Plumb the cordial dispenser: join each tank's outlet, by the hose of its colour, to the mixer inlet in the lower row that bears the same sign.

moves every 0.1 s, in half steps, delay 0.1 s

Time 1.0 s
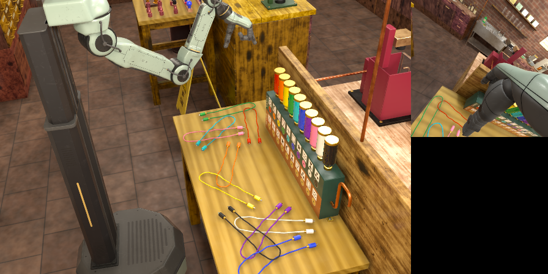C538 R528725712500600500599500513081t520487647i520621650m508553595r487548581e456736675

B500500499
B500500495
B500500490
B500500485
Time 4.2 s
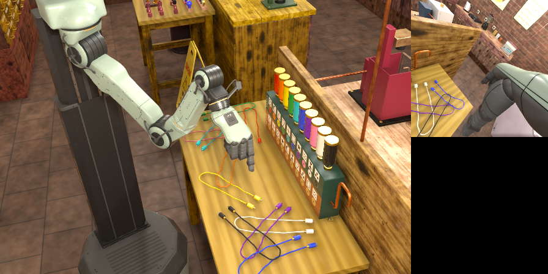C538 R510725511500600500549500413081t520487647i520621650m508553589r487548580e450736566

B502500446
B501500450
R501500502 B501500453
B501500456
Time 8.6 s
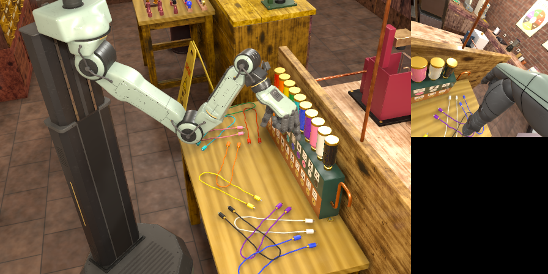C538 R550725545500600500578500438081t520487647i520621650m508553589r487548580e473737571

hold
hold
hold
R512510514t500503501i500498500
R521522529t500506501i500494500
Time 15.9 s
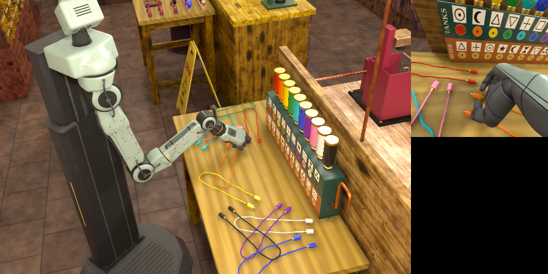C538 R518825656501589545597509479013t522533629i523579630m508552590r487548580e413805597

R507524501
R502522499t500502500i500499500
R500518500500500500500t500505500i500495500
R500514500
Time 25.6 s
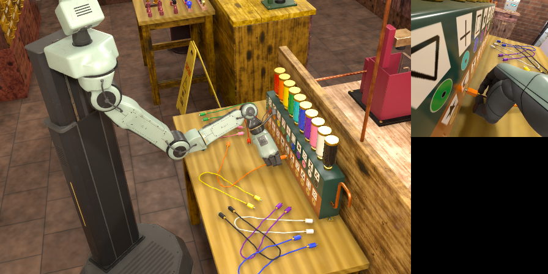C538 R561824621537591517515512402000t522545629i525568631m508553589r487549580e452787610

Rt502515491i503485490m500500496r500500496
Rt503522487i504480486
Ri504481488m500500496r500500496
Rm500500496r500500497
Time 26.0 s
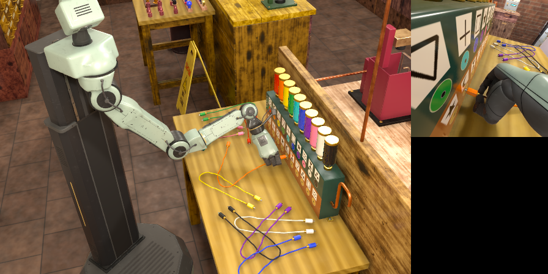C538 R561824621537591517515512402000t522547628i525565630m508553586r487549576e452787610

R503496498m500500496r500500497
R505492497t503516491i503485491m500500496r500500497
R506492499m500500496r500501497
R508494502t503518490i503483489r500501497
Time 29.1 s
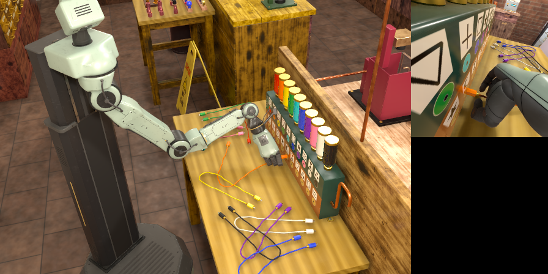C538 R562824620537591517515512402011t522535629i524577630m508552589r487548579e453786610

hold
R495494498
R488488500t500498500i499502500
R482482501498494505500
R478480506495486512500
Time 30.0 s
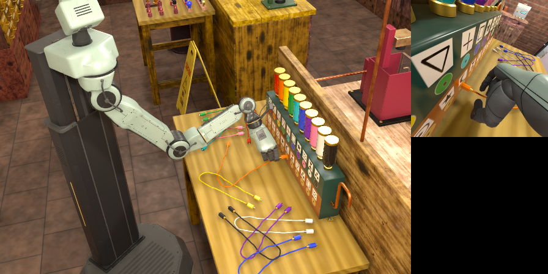C538 R555818623523596518529511405013t522534629i523579630m508553590r487548580e452787610

R479486528489472522500
R480488530487472521500
R480492530485472522500
R481492531485472522500
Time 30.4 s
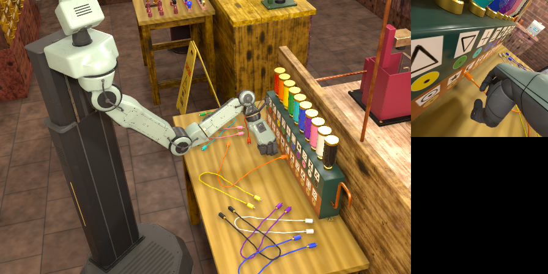C538 R549815628503599512547509412013t522534629i523579630m508553590r487548580e454784614

R482494533486472519500
R482496533483472519500
R485496534483472519500
R485498534482474517500
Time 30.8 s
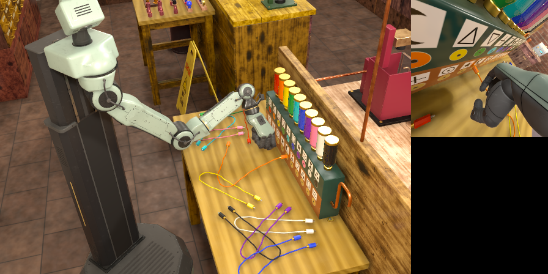C538 R544814635486599498564507423013t522534629i523579630m508553590r487548580e456781619

R484500537481474515500
R486500536481474515500
R486500536480472513500
R486502536479472512500
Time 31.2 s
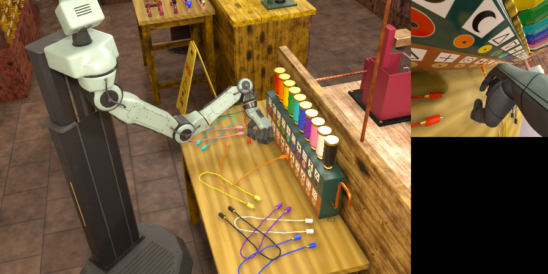C538 R540814642476595479577506437013t522534629i523579630m508553590r487548580e457777626

R486504536477474513500
R486504536476474511500
R487506537477474508500
R486508536477474508500
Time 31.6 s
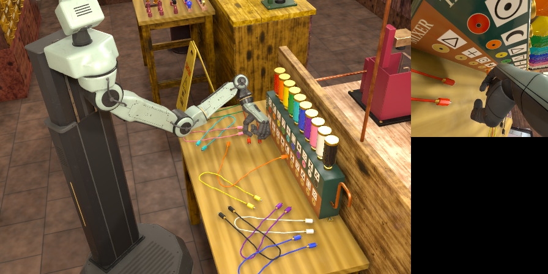C538 R537814649474587458589504454013t522534629i523579630m508553590r487548580e455775633

R486510536476474507500
R487512537476472507500
R488514536475472505500
R489514534476474502500
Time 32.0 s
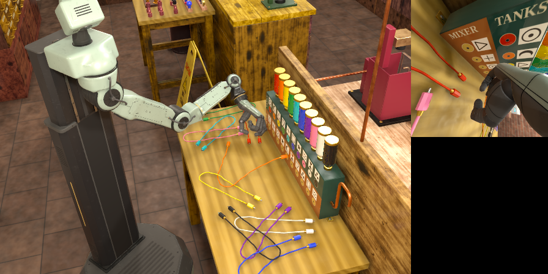C538 R534816656480576438596503472013t522534629i523579630m508553590r487548580e452773639

R490518526476474502500
R491520521478476501500
R493518513481480499500
R498514505486484499500
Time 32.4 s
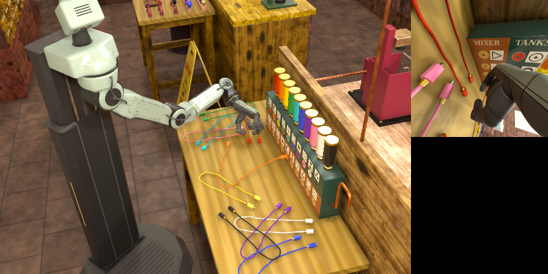C538 R532819662493562422600501491013t522534629i523579630m508553590r487548580e448773644

R499508503493490499500
hold
hold
R501500497500500500500
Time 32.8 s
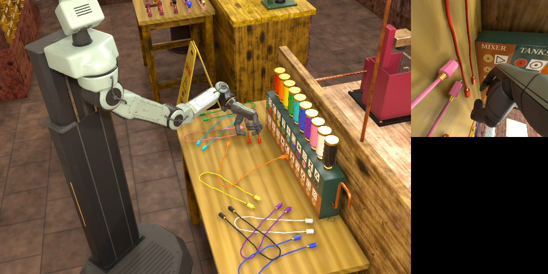C538 R532821662500556417600500499013t522534629i523579630m508553590r487548580e445774644

hold
R500500500
R498502501
R495508498
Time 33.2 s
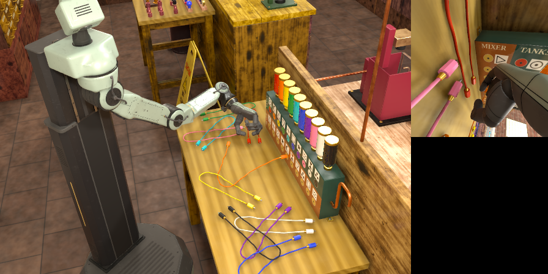C538 R532821662500556417600500499013t522534629i523579630m508553590r487548580e445774644

R494516497498502501500
R494522497
R496522497500502500500
R496522497
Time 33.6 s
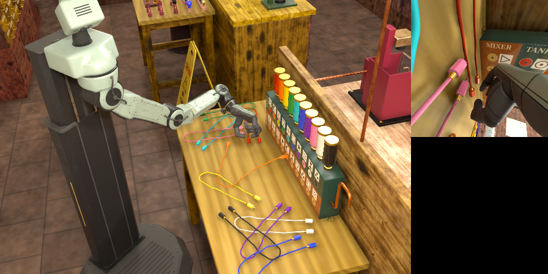C538 R531824662498555417600500498013t522534629i523579630m508553590r487548580e445774644

R497518499
R491520500500506500500
R487522501500508500500
R491514500501506502500
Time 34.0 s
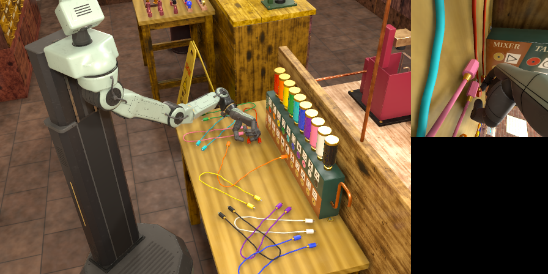C538 R530829662496555417600500495013t522534629i523580630m508553590r487548580e446772645

R493510499501502502500i500498500
Rt500503500i500499500
Rt500505500i500499500
Rt500504500i500499500
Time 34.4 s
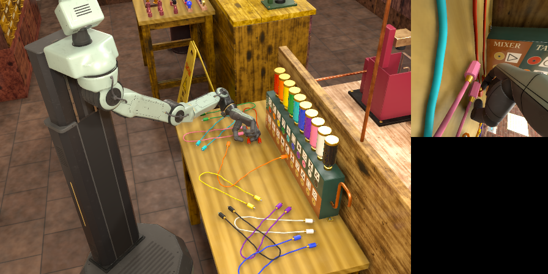C538 R529829662495556417600499493014t522535629i523583630m508553590r487548580e447771647

Ri500499500
Ri500501500
hold
Rt501499499i501495499m500500499r500500499
Rt502507496i502487495m500500496r500500497
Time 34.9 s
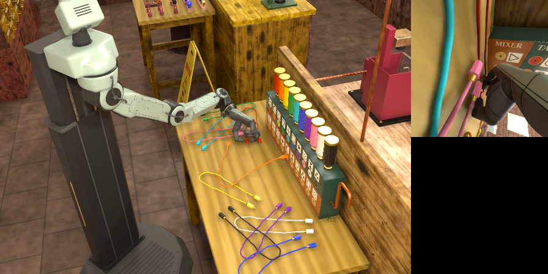C538 R529830662495556417600500494010t522538628i523583630m508553590r487548580e447771646

Rt503515492i504480491r500500496
Rt502518492i503482492m500500496
Rm500500496r500500496
Rt502515493i503486494m500500496
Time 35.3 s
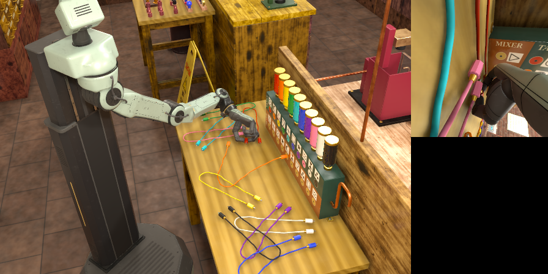C538 R529830662495556417600500494001t523543626i524574627m508553585r487548576e447771646

Rt502516492i503484493m500500496r500500497
Rt502517491i503482492m500500496r500501497
Rm500500496r500501497
Rt503518490i504481490m500500497r500501497
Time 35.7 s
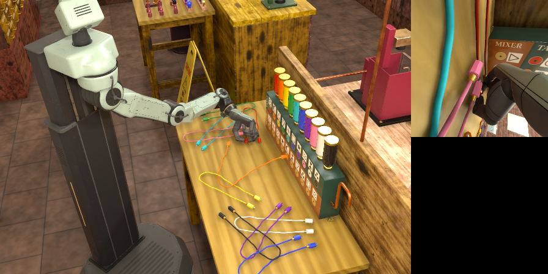C538 R529830662495556417600500494000t522544627i524574629m508553580r487549571e447771646

Ri504481490m500501497r500501497
hold
hold
R501494497r499502499
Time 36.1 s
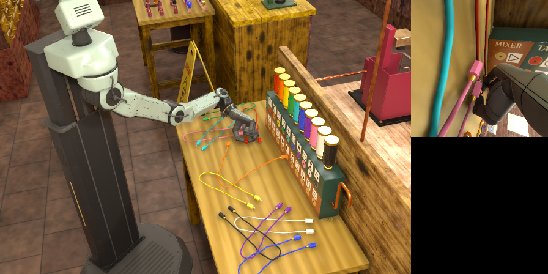C538 R529830662495556417600500494001t522544627i524574629m508554576r487550568e447771647

R501484497
R502472499500492500500t502516491i503483491
R499466498501482502500t502512493i503487493m500501498r500501499
R498464497501476502500t501508496i502490496
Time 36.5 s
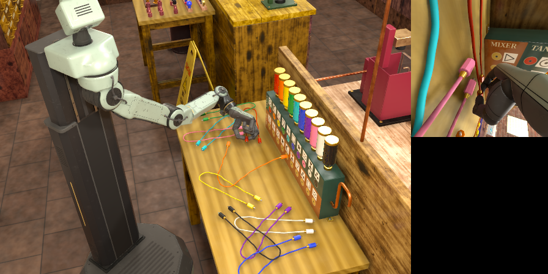C538 R529826662498556417600501498001t522544628i524573630m508554576r486552567e445774644

R500466496498472501500t501510495i502489495
R501466497498470501500t502512494i502487493m500500501
R503462496499466503500t502514492i502485492
R503458494498464501500t502512494i502487493
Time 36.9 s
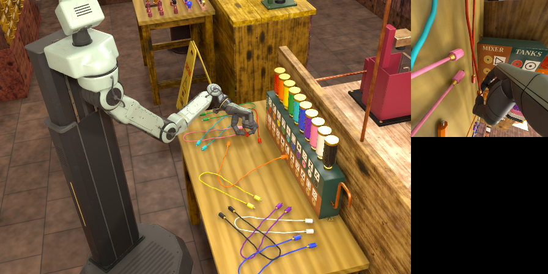C538 R530818661515557419598502520001t522544628i525573630m508555575r486552566e437785635

R503458489498464501500t502514492i502485492r500499501
R506462485498464501500t503516491i504483491
R509464483498464501500t503518489i504482489
R513466481499464503500
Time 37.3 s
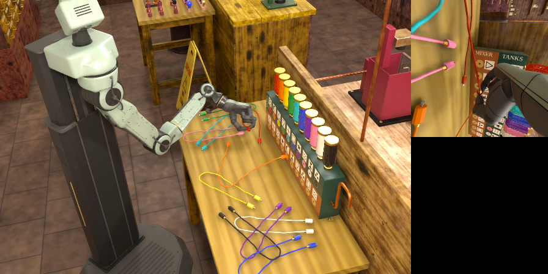C538 R532809659537556426588504547001t523544628i528572630m508555575r486552567e430793625

R515468478499464503500t503520489i500480488
R519476473497464502500
R525486470497464502500
R527498471498464501500
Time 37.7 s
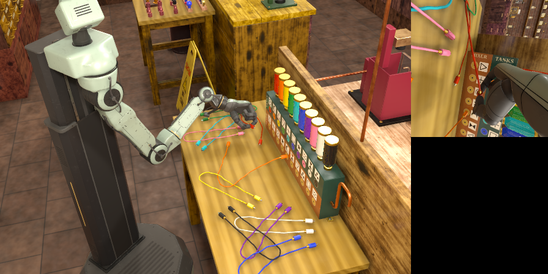C538 R537803655555556438572506569001t522543628i524573630m508555575r486552567e426798616

R528508473498464501500
R529514474498464501500
R529520479498464501500
R527526483498464501500
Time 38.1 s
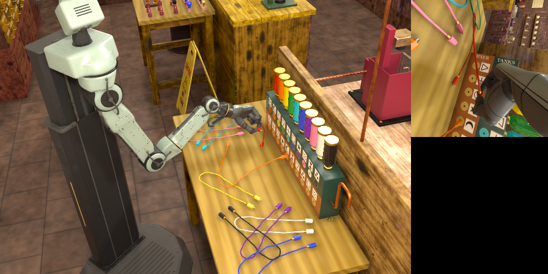C538 R544805650570556455550508586001t522543628i524573630m508555575r486552567e425800607

R526530485498464501500
R526532490498464501500
R526532493498462501500
R525532495498462501500
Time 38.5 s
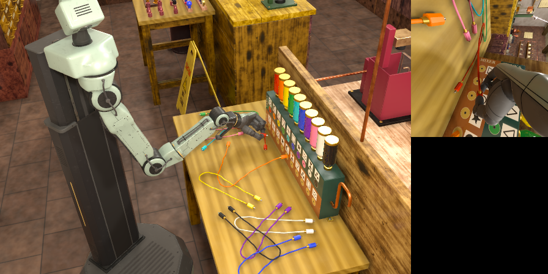C538 R550811648579556474524510597001t522543628i524573630m508555575r486552567e426801601

R525532495498464501500
R524530498498464501500
R519528501498462501500
R514522501498466501500
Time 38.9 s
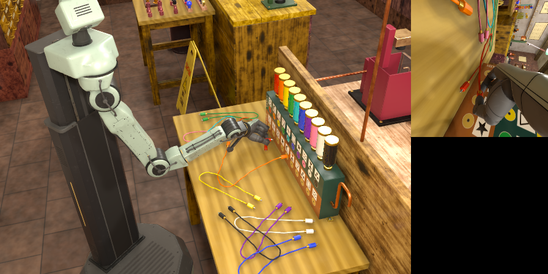C538 R556818648583556496496512599001t522543628i524573630m508555575r486552567e431800598

R510516501500474500500
R507508501500482500500t503517491i503483490r500501499
R503504501t503513494i503487493m500500498r500501498
R500502500500496500500t503509496i502490495r500501499
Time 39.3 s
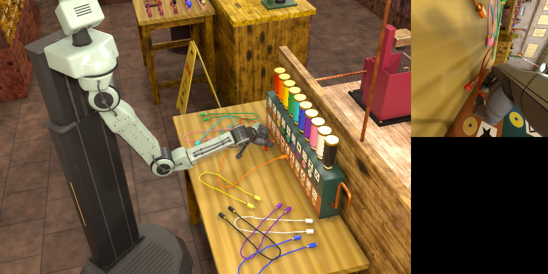C538 R558821649582556511479512597001t522543628i524573630m508555575r486552567e437798597

R500500500m500500499
Rt502509496m500500501r500500501
hold
hold
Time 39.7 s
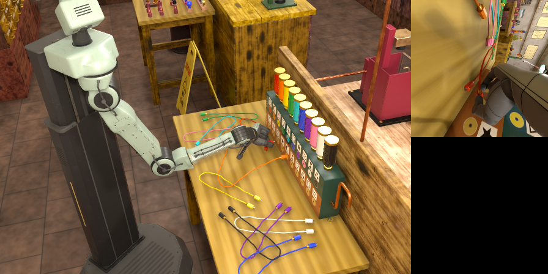C538 R558822649582556512478512597002t523543628i524572630m508555575r486553567e437797597

hold
R509496500499496503500
R515494498499492503500
R513496499499494503500t501510495i502490494r500499500
R512498500t501509496i502491495
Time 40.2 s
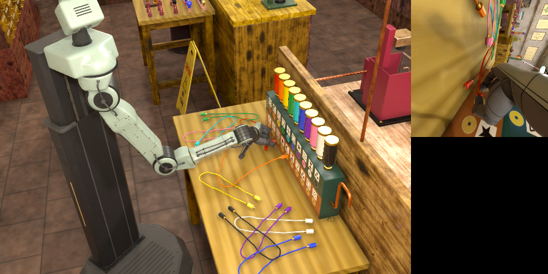C538 R559821649581556514475512596002t523543628i524572630m508555575r486553567e440796597

R508498502
R505500502
R507500501500498500500
R507500501500496500500t501510495i502490494
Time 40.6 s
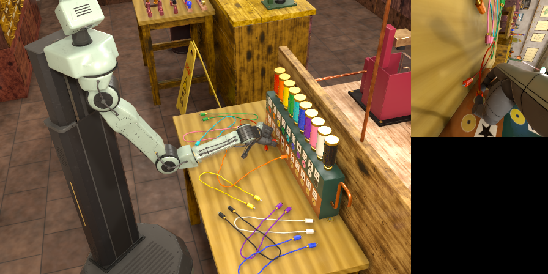C538 R561821650581557514474513596002t523543628i525572630m508555575r486552567e443795597

R509500500500496500500t501513494i502488493m500499501
R509500500500496500500t501515493i502486492
R510500501t501517492i502484492
R510500501500498500500t501519490i503482490
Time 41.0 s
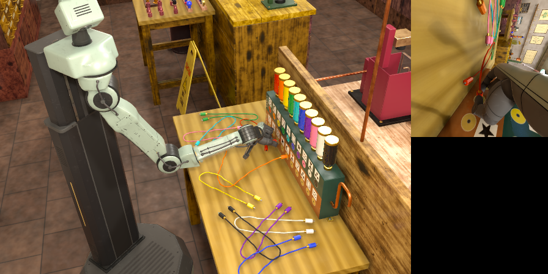C538 R562821650580557517471513595001t524543628i524572629m508554576r486552567e444794597

R513500502t502521489i504481489
R513502502500498500500
R510502506i499481489
R515500506500498500500
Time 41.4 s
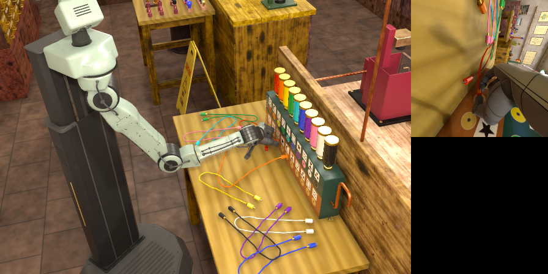C538 R563821650580557518470512595001t523543628i526572630m508554576r486552567e446793597

hold
hold
hold
hold
